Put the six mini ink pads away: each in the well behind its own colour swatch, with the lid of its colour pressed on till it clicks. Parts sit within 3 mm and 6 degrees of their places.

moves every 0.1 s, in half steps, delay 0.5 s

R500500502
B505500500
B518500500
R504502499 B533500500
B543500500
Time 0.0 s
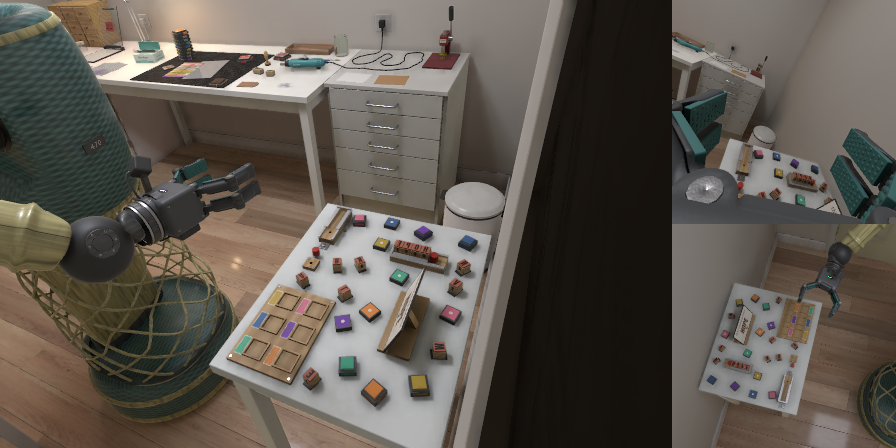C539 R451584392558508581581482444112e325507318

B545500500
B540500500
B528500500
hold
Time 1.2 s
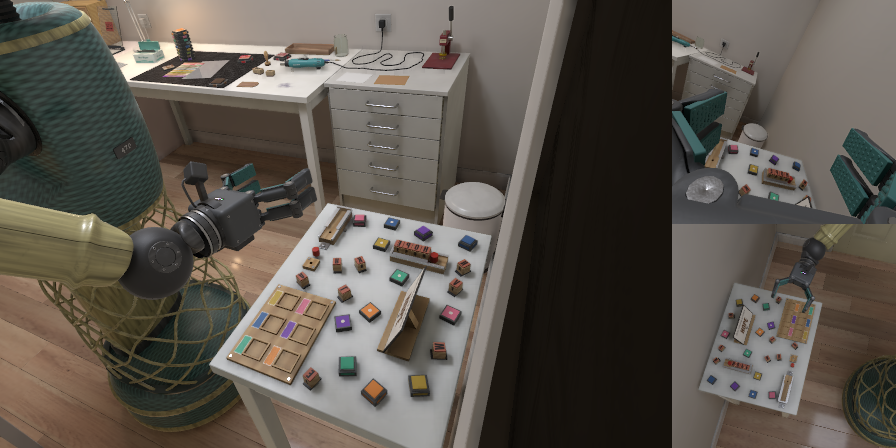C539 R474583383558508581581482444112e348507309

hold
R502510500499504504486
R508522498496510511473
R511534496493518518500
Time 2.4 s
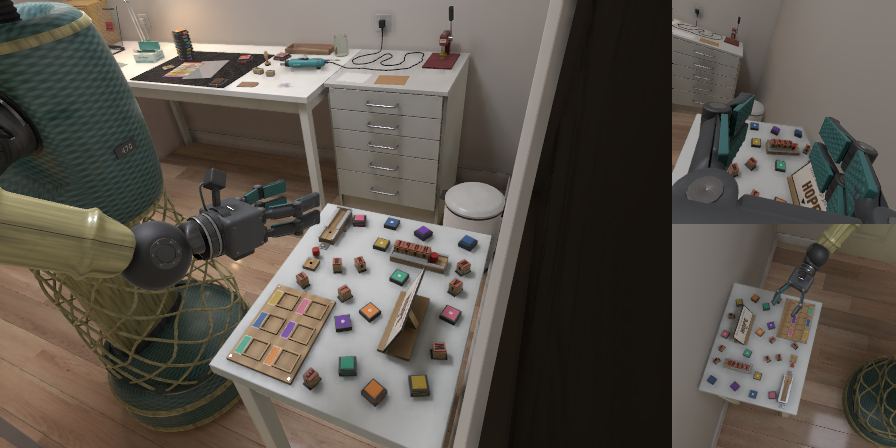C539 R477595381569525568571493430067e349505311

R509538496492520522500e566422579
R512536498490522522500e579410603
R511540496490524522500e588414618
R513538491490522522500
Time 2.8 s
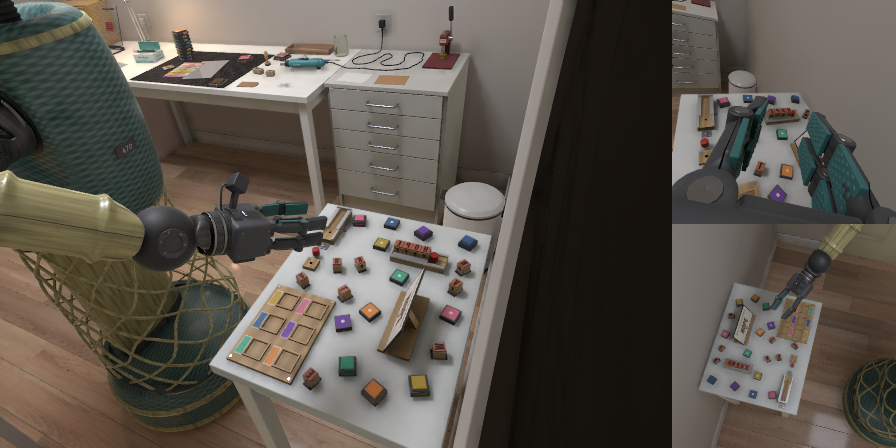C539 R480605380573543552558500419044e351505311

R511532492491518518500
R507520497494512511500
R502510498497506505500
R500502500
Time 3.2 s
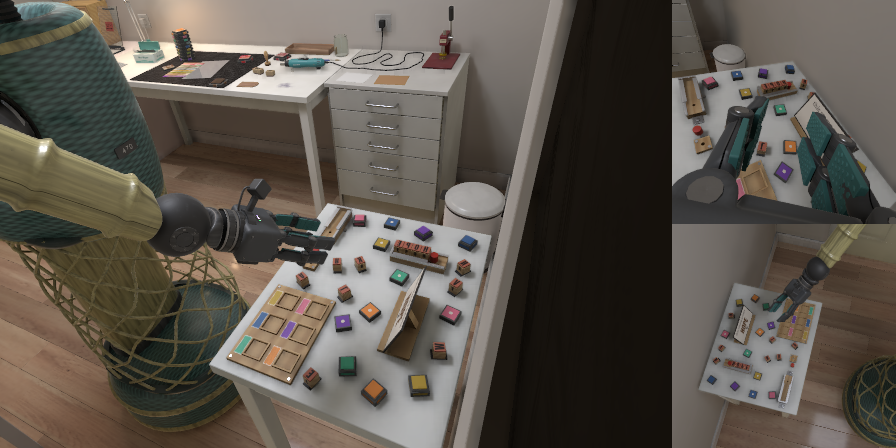C539 R483614379572558538544504410044e364493324

hold
hold
hold
R500502500
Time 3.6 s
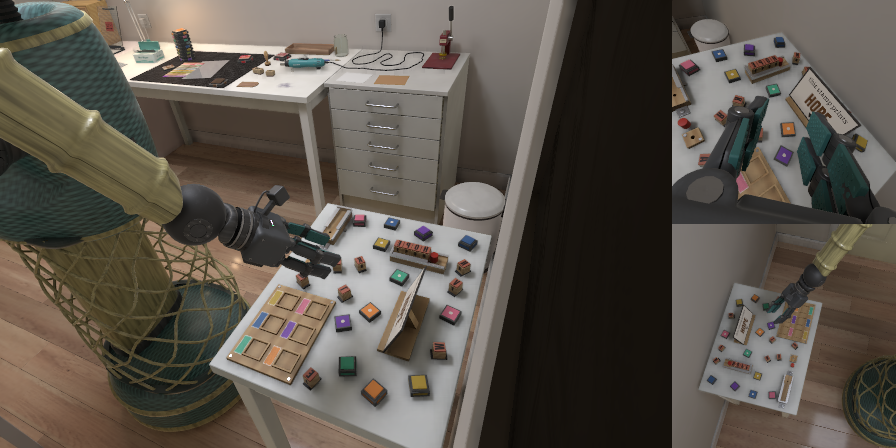C539 R484620377568568527533504406044e378483344

R502510498498504502500
R506520497497508507500
R511540496496510511500
R519558492495514515500
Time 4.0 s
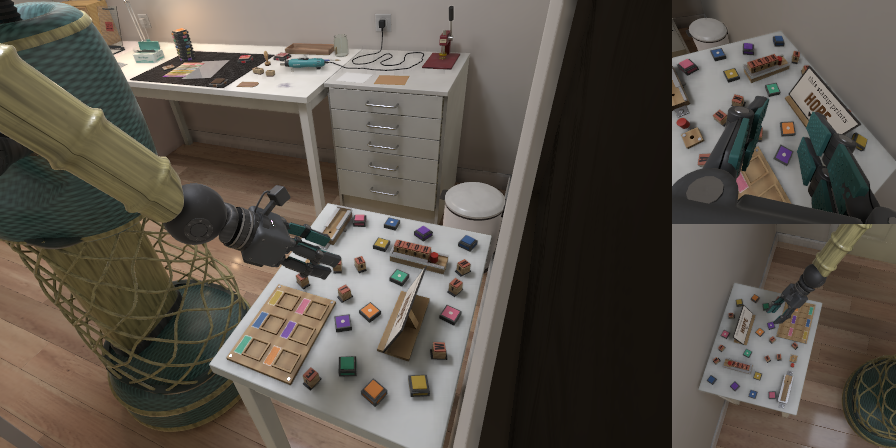C539 R484620378569568527533504406044e379482345

R528570486493516518500
R532572484493516518500
R524564487493516516500
R513552491492516514500
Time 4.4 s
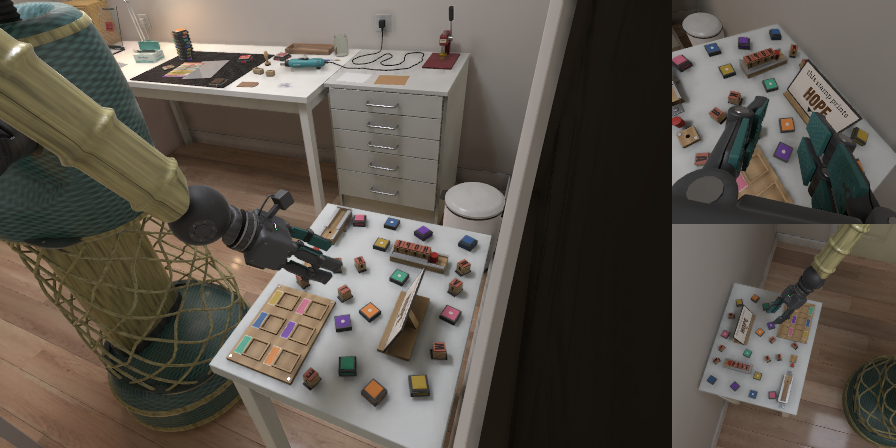C539 R485623377567570523529504404044e383481350

R507536497494514511500
R502522500496510509500
R500510498
R500502500
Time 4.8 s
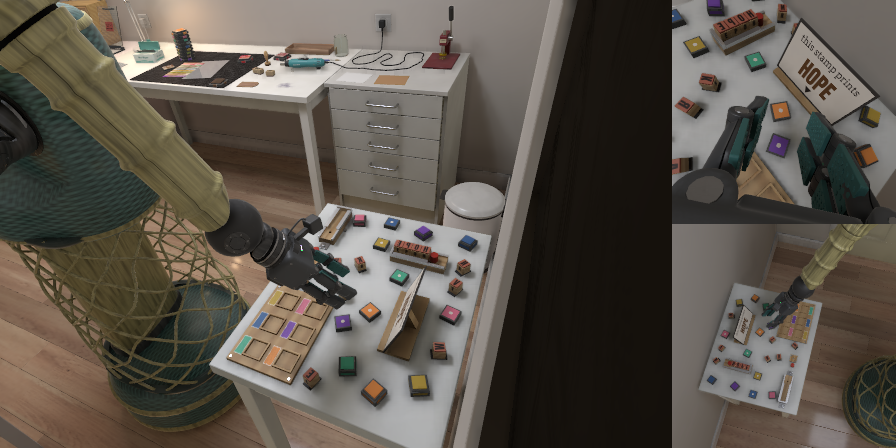C539 R490637374561578514519503402044e399485362

hold
hold
R502508500
R502518498e511514494
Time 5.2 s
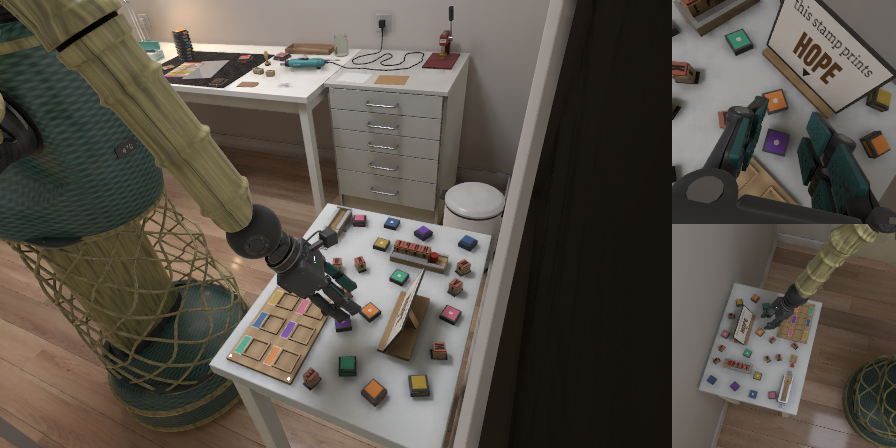C539 R492646373554584505509500400044e410489374

R502532498
R500542500
R500540502
R500532502
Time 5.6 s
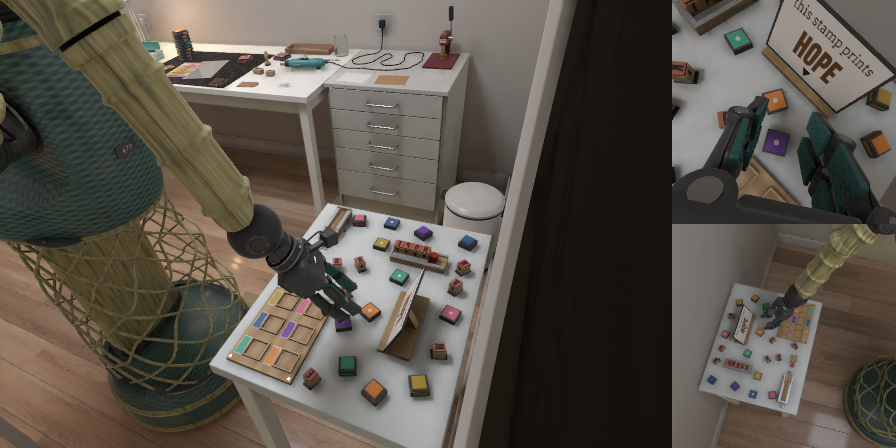C539 R493646373554584505509500400044e410489375

R500518500
R500508500
R500502500
hold
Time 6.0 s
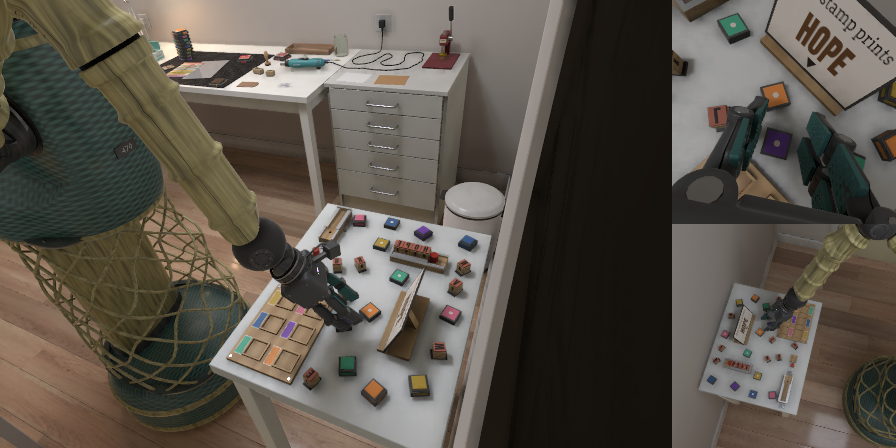C539 R493654373554584505509500400044e415494375

R500498500500500500475
hold
hold
hold
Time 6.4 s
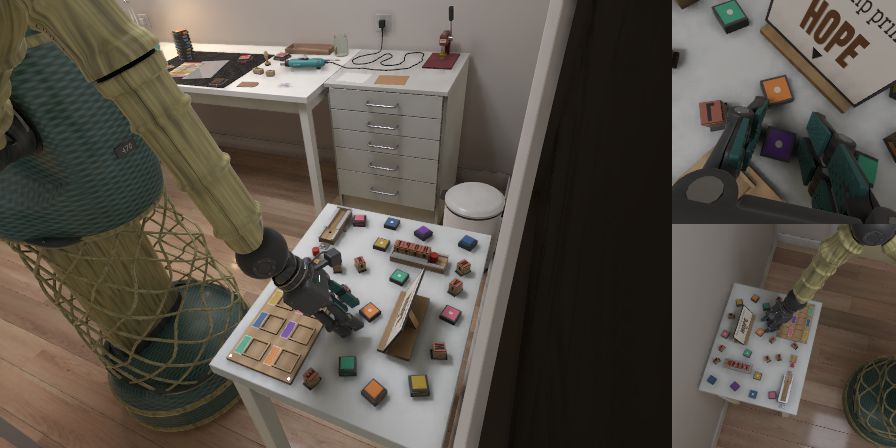C539 R493657373554584505509500400044e418497376

hold
hold
R500486500
R501468504
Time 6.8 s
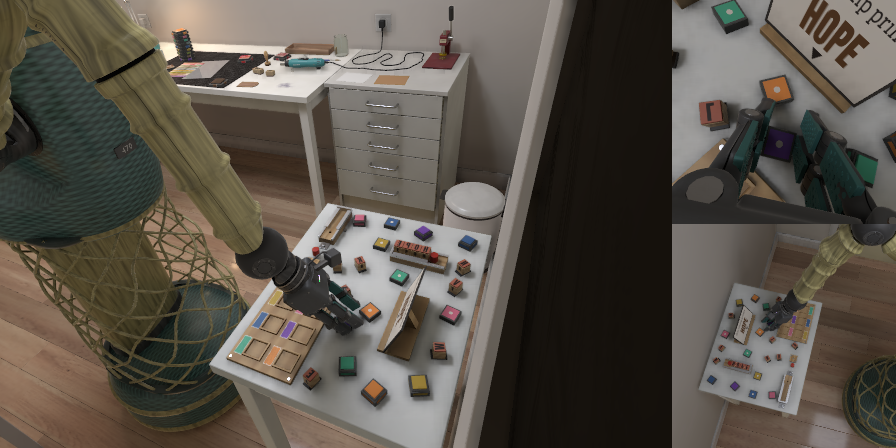C539 R493657373554584505509500400031e418497376

R509444515500498500500
R520428529500494500500
R538438552500490502500
R555460575500484500500
R566482587500480500500
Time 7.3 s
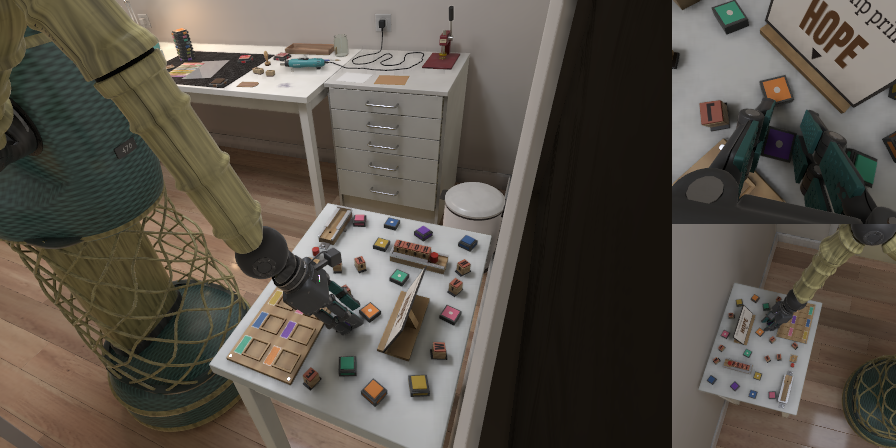C539 R493657373554584505509500400031e417496376

R566494589500478500500
R564500590502478500500
R564500590502478500500
R564500588502478498500
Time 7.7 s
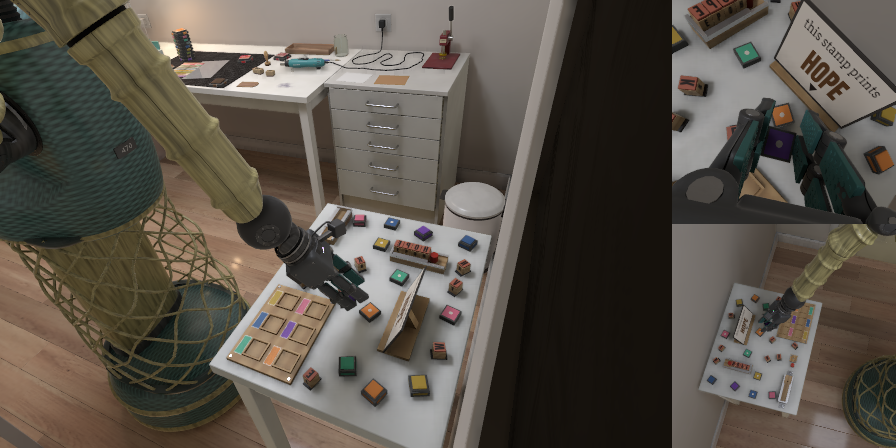C539 R498643379554584507513500401031e411489376

R564500588502480498500e533550490
R564500590500480500500e535556493
R564504588500478500500e537564491
R555518573502478498500e536572485
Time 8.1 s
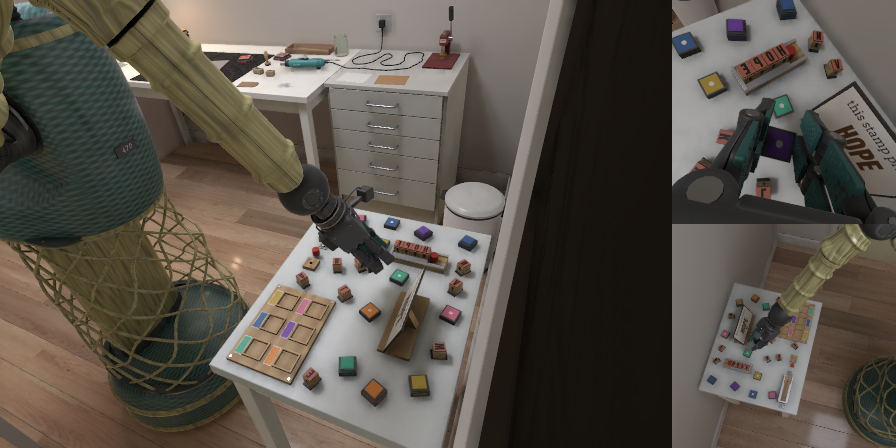C539 R510641396552584514527500404031e415494375

R541532555502480498500e533576479
R522534530502486498500
R509528513502490500500
R500514502
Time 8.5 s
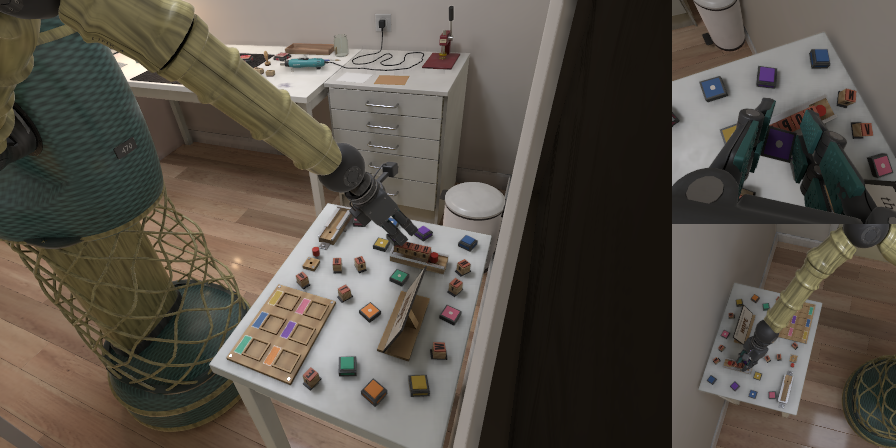C539 R526641418548585523543500410031e422505373

R498504500
hold
hold
R507502503
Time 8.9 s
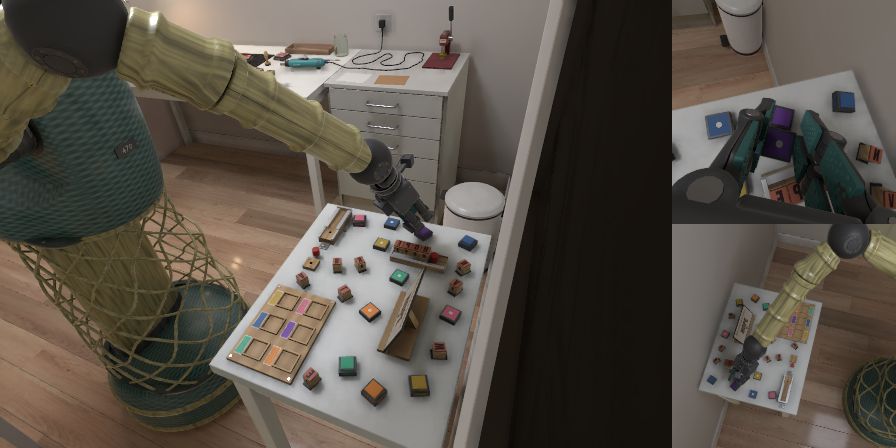C539 R536646431545584530556500417031e429520370

R514502510
R523504516500498500500
R532506520
R526512517
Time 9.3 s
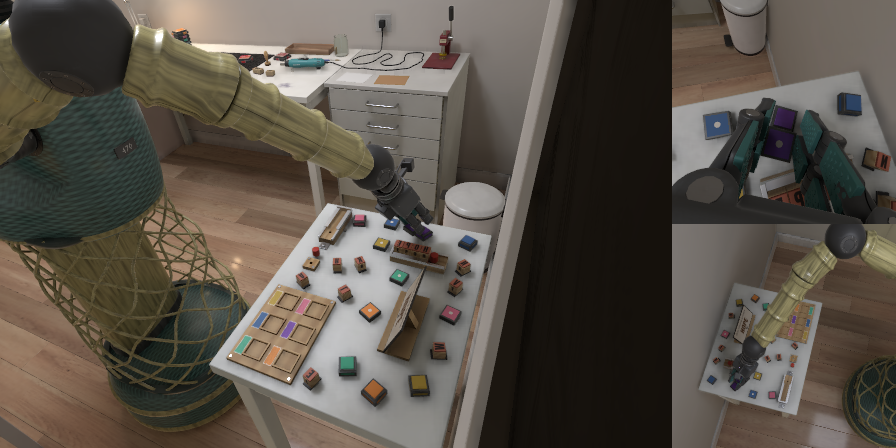C539 R536648431544584532558501418031e430523367

R516516511500500498500
R507518505
R500522502
R500524500
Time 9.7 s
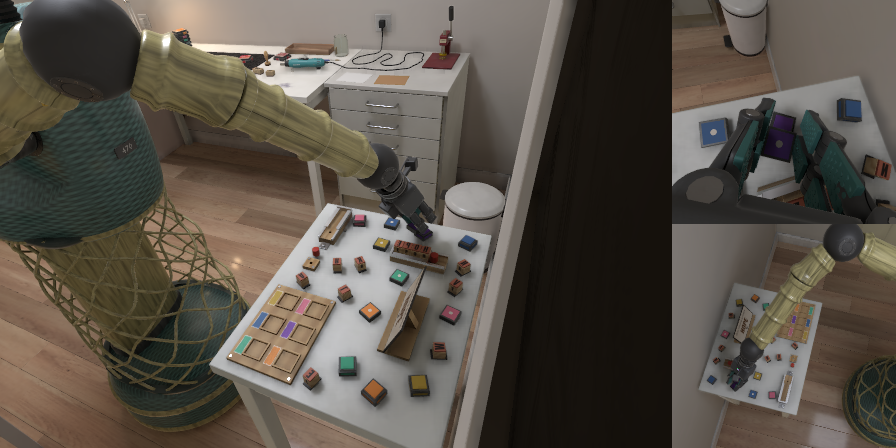C539 R539648433544584532558501419031e431526368

R500522500
R500528500
R500536502
R500538502
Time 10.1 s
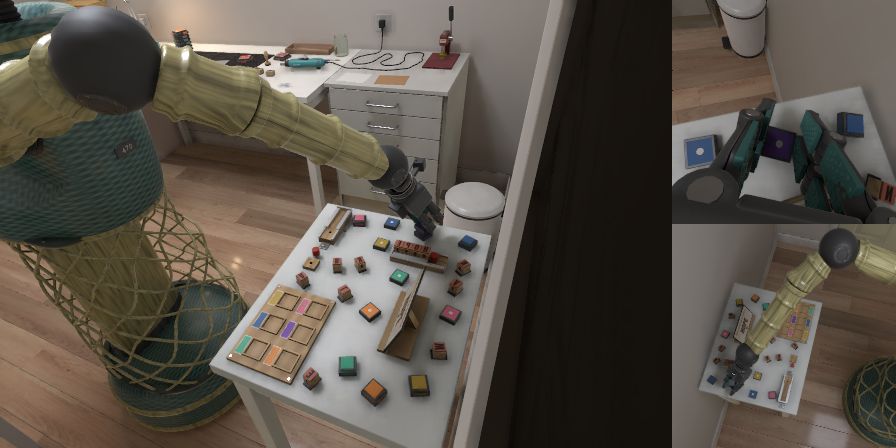C539 R543651435544584532559500419031e434531370

hold
hold
R500518500
R498494498e496490499
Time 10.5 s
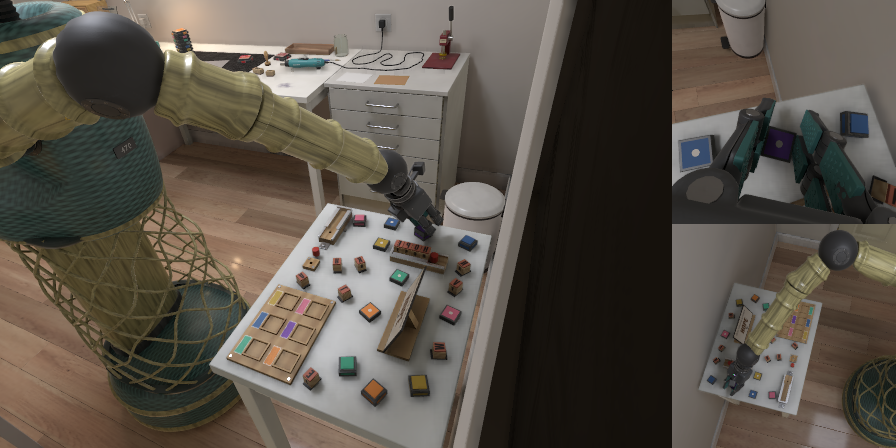C539 R543653436545584532558500419031e435532371

R493462493e485466495
R482430483500502500500e473442489
R458430461500512500500
R435454439500522502500
R425480429500528502500
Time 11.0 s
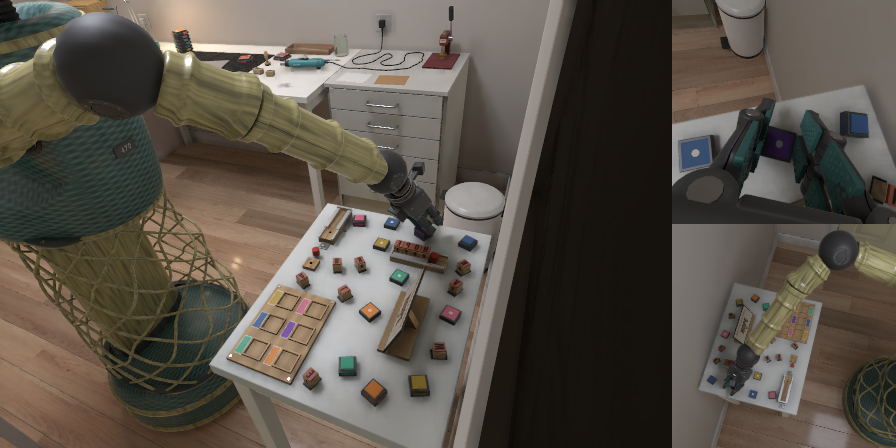C539 R543653436545584532558500419031e435532370

R422492423498532502500
R420498422498534502500
R420500424498534502500
R421502419498534500500
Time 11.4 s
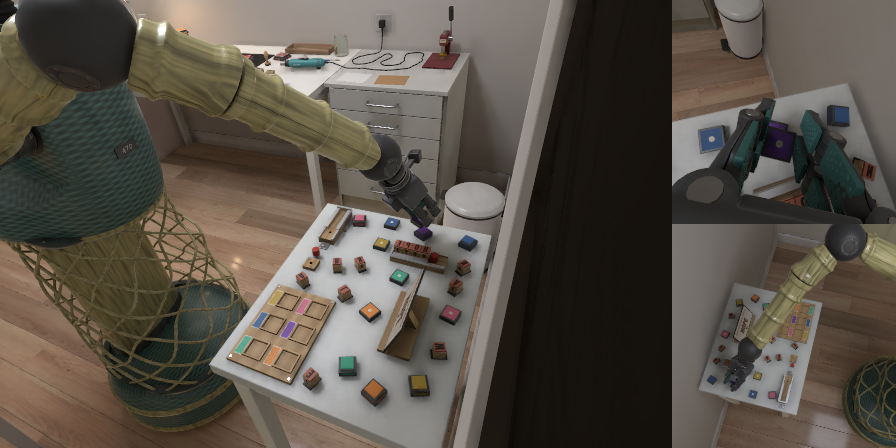C539 R538642431546584530555500416031e429519369

R421500419498534500500
R419500420498536502500
R420500422498536502500
R420502424498536500500
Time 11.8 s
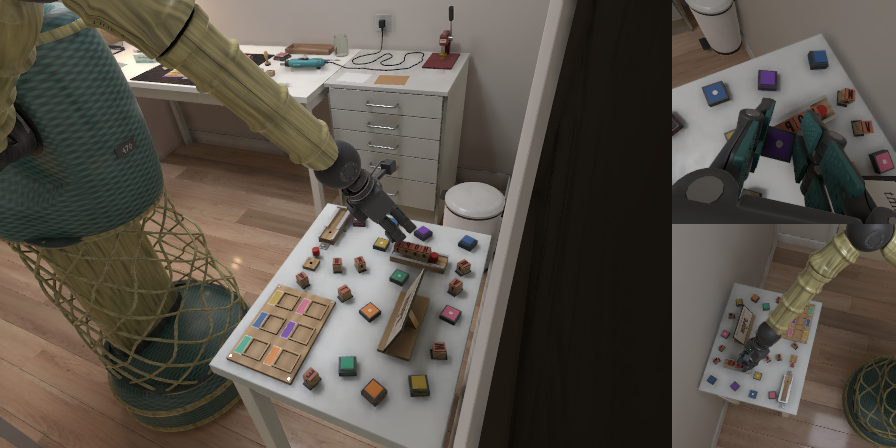C539 R522640415551584519535501406031e420498380

R420502422498536500500e494484566
R422502423498534502500e496490554
R422504423498534502500
R430512430500534500500
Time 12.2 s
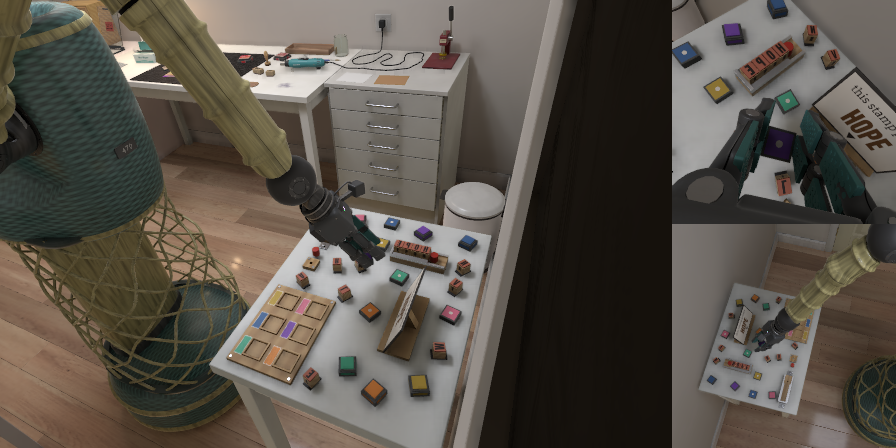C539 R504639397554584506509501400031e415486397

R442516442500534500500
R460514461498526502500
R475510478498516502500
R488506492498508500500
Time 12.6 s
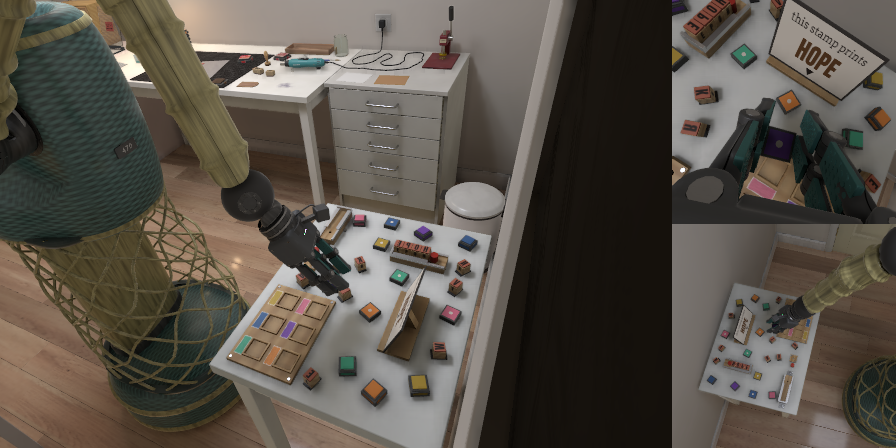C539 R487640380554584491483500401031e413481409

hold
R500502500
hold
R502500502500500502500
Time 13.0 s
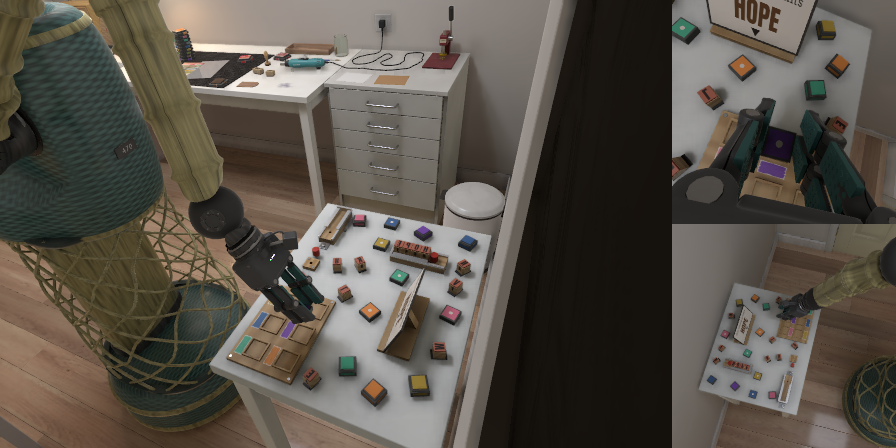C539 R474642367550584479461501408031e415483415

R512496510503500506500
R525494522506500509500e491492494
R544494538507500515500e491490487
R565492555508500521500e489490451
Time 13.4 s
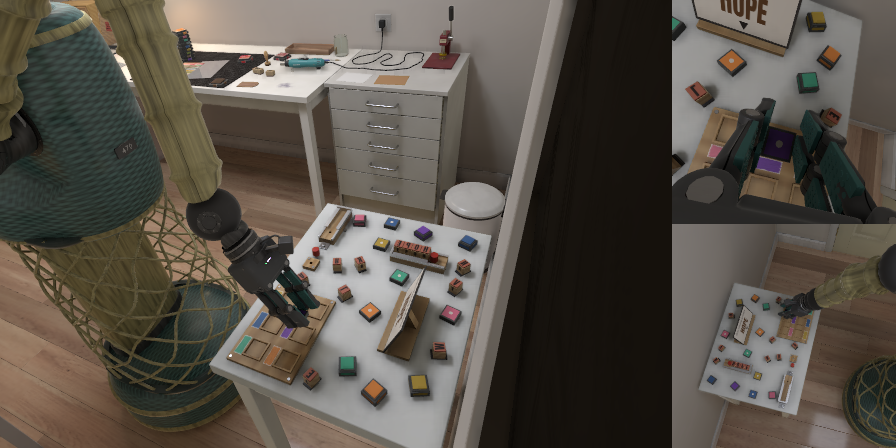C539 R472643366549584477458500409031e416484418

R580494564511500524500e488496407
R584498565512500522500e498514384
R588498565509504517500e514530414
R587498569506510509500e526538456
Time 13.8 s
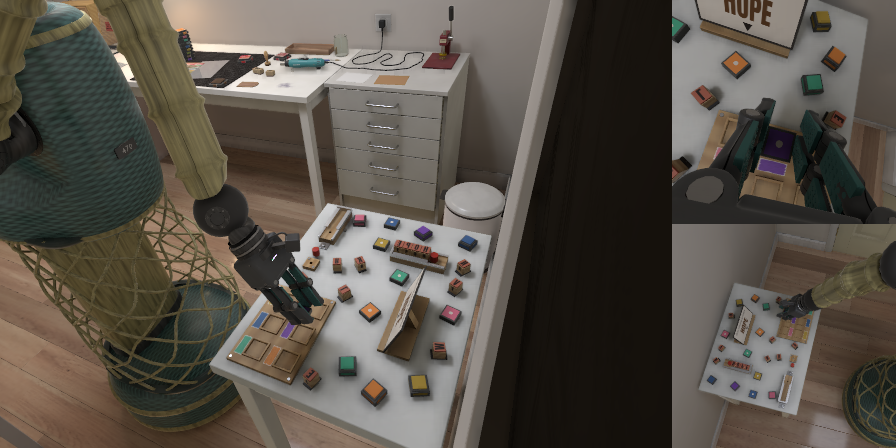C539 R474642367547586478458500409031e415483417

R587498573502516502500
R587500569499518496500e539540533
R587500569497520493500e539540545
R588500567494522489500e540540562
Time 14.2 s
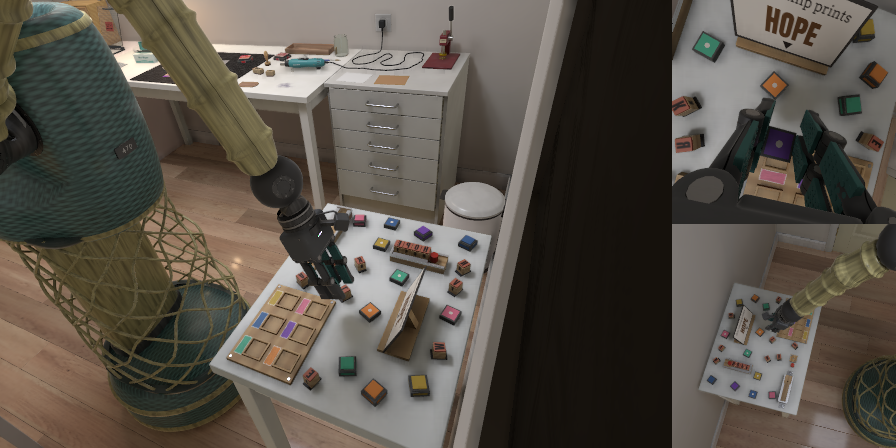C539 R491641381531594485457499410031e414483401

R586500567491522485500e539544566
R587500571489522484500e538550562
R587506569487522484500e541560555
R584512565487522484500e545572542
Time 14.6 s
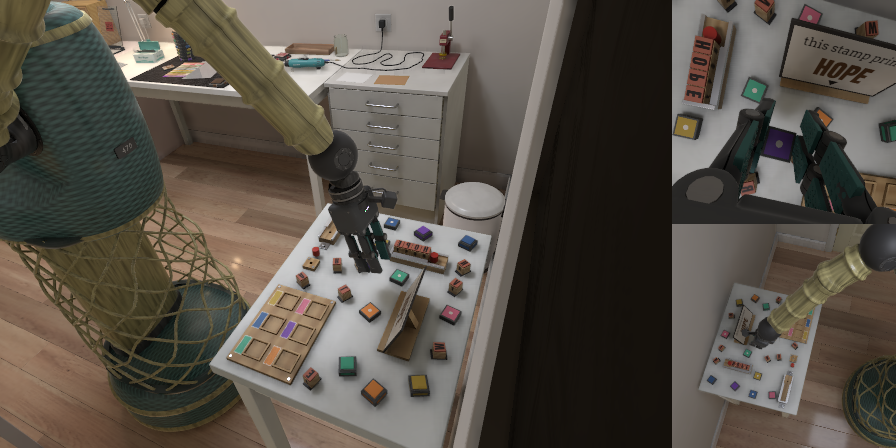C539 R510641396525595484448500415031e421492399

R574524555487520486500e543580532
R560532546488520490500e540582527
R539530531492516491500e531566523
R522522518495512493500e519544517
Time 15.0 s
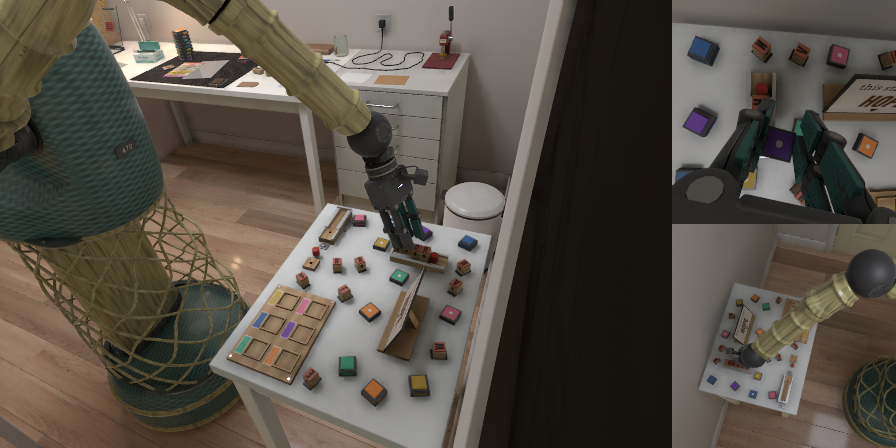C539 R530641411530592473434500425031e430502411

R507510507497506496500
R502502502
hold
hold
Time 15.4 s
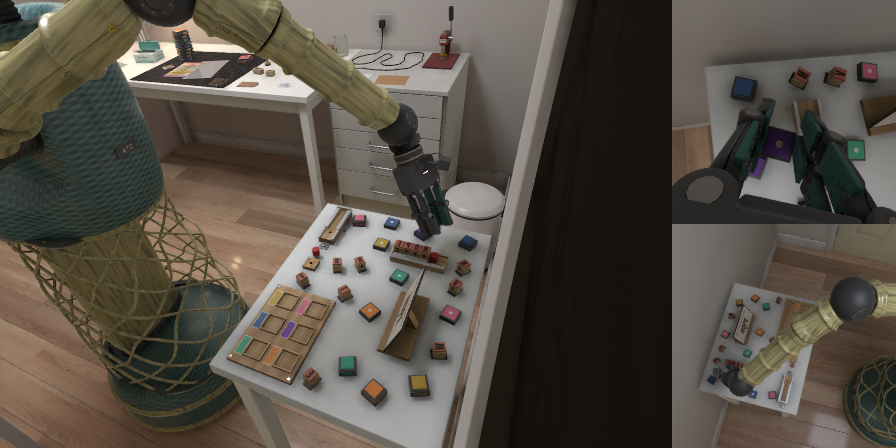C539 R545644422532587462423500436031e439519417

R493500505e499498496
R484500513e498496492
R476504523500498500500e498494488
R471506530e499496484
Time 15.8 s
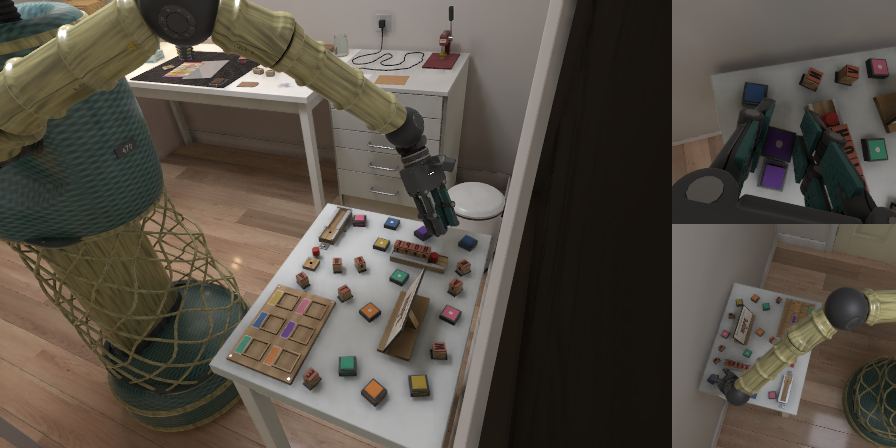C539 R549648426532584456419500442031e442525419

R474512525e501502485
R483516516e504510487
R493520507e505516485
R498522502e507522484
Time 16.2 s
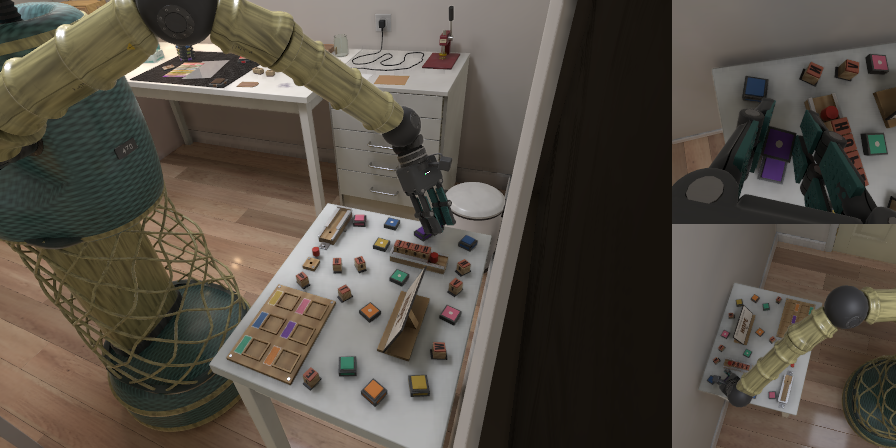C539 R547648428532584456419500442031e442525419

R500522500e507522482
R500522500500498500500e507522482
R500528498e511530482
R500536498e509530482
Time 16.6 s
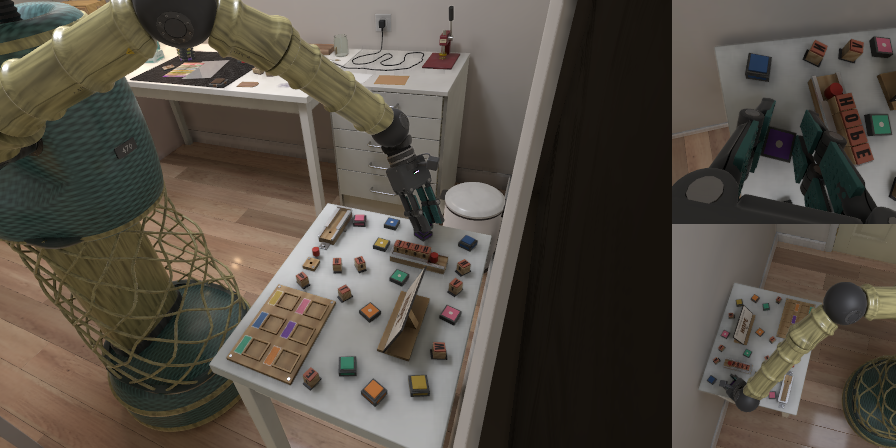C539 R542651433532584456419500441031e442525416

Re508526490
R500538498
hold
hold
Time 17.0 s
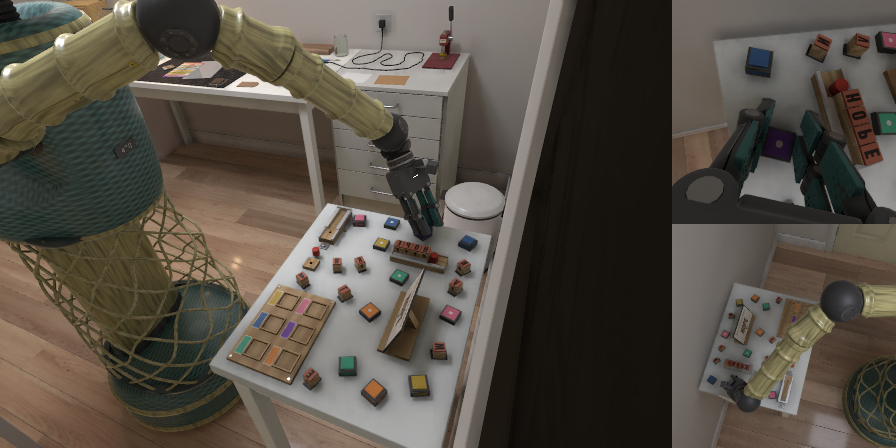C539 R542654433533584456420500441031e443529412

R500520498
R498504500
R495484507
R490466514
R485468525e495484495
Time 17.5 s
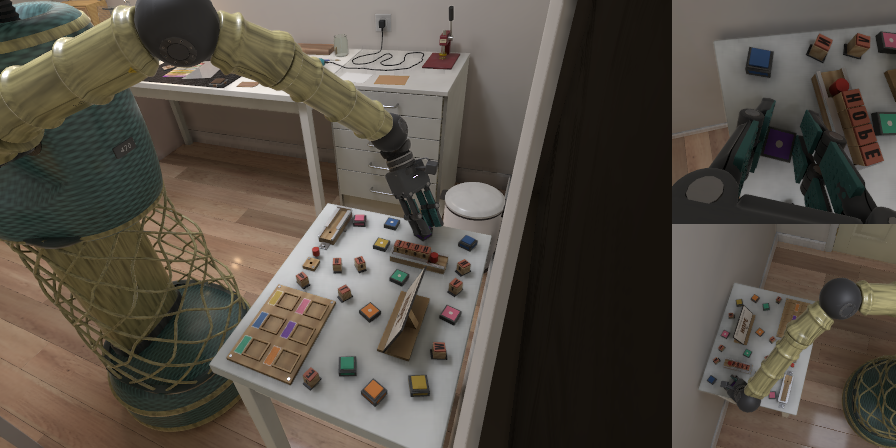C539 R542654433533584456420501441031e443531409

R480484536e500500490
R485496529e501504496
R491500518
hold
